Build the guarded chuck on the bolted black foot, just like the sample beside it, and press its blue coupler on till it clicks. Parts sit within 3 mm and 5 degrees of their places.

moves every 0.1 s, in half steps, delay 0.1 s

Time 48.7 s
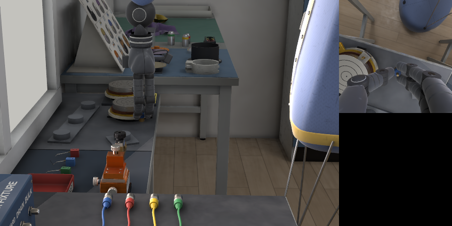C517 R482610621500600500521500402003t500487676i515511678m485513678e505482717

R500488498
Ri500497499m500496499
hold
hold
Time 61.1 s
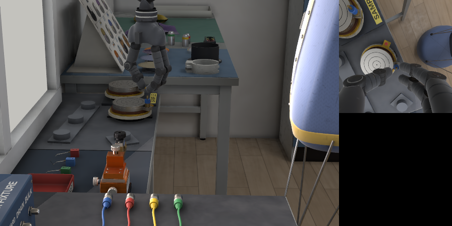C517 R486594640500600500587500451017t500480676i515520678m485519677e526468733

R546434477e526462500
R542450479t500496500i500504500m500504500e520472499
R531466485e516482501
R518482489
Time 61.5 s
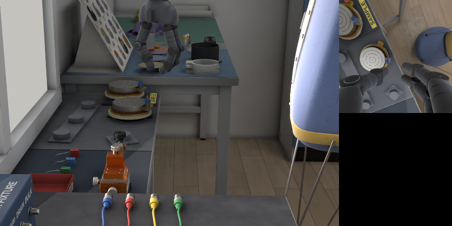C517 R495581636499600500587501451028t500474677i515524678m485524678e531460732

R507492495t500499500m500501500
hold
hold
hold
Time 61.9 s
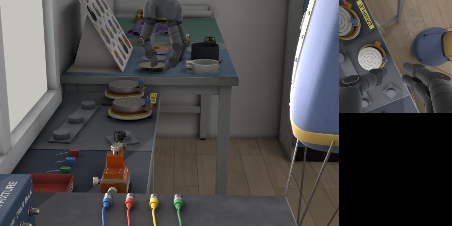C517 R496580636500600500587500451030t500473676i515525678m485525678e531460732

hold
hold
hold
hold
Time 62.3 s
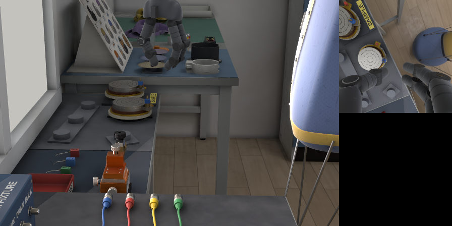C517 R496580636500600500587500451030t500473676i515525678m485525678e531460732

hold
hold
hold
hold
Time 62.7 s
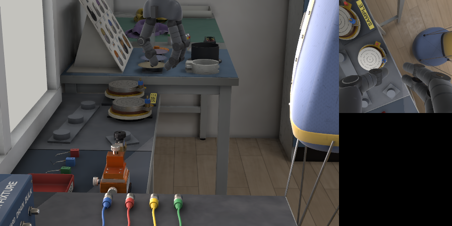C517 R496580636500600500587500451030t500473676i515525678m485525678e531460732

done
